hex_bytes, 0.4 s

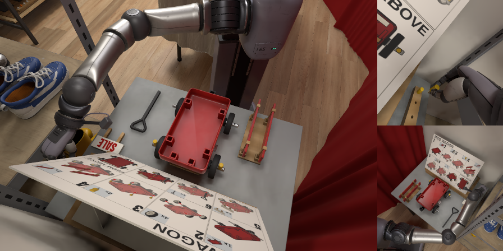R -318 542 202, -7 95 -30, -57 -29 -77, 2, tips 13 29 104, 14 49 105, 5 38 53, -9 36 47. Base. Camera 653, 0 86 51, 100 0 0

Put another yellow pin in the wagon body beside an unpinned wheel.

80D828778800800800FFF80D80580480080080080080080080080C7F4800800800
